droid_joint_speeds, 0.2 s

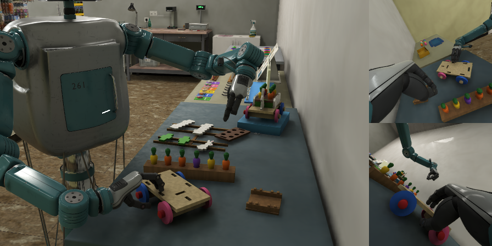R joints 35 26 -38 61 133 -60 -104, 508 -85 902, 19 75 -64, 15 62 77, 39, tips 15 19 124, 23 73 126, 6 74 125. L joints 64 42 -43 78 95 -78 -21, 536 210 1060, -21 -25 -95, -62 78 -6, 0, tips 15 -39 123, 17 -51 125, 6 -44 68. Torso joints 363. Base. Camera 1151 -682 1403, -63 71 -32, 75 66 0

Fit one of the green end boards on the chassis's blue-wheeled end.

[-0.07, 0.23, 0.07, 0.34, 0.01, 0.03, 0.20, 0.59, 0.000, 0.000, 0.000, 0.000, 0.000, 0.000, 0.000, 0.000, 0.000, 0.00, 0.00, 0.00, 0.01, 0.00, 0.00, 0.01, 1.00, 0.000, 0.000, 0.000, 0.000, 0.000, 0.000, 0.000, 0.000, 0.000, 0.000, 0.000, 0.000, 0.00]
